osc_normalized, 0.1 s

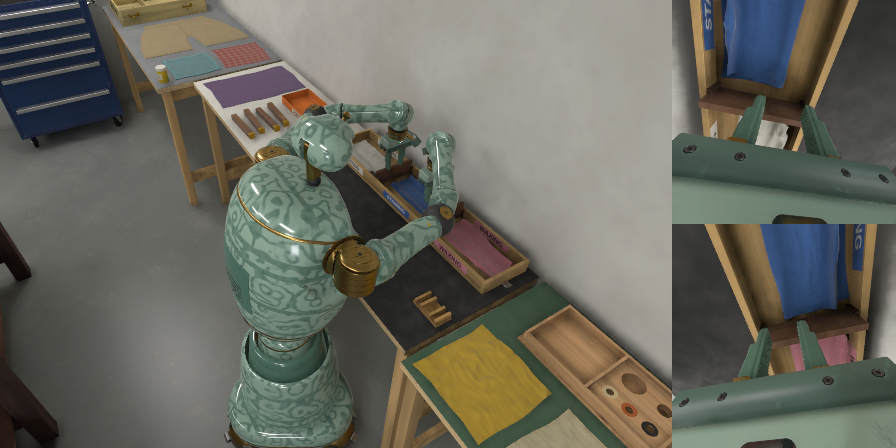R 591 43 119, 1 -1 -100, 100 1 1, 32. L 585 260 123, 0 0 -100, -100 -2 0, 44. Base. Camera -320 -878 1155, 37 63 -68, 87 -50 1

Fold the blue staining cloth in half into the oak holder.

[-0.108, -0.019, 0.048, 0.000, 0.000, 0.000, -0.31, -0.109, 0.018, 0.053, 0.000, 0.000, 0.000, -0.53, 0.000, 0.000, 0.000]
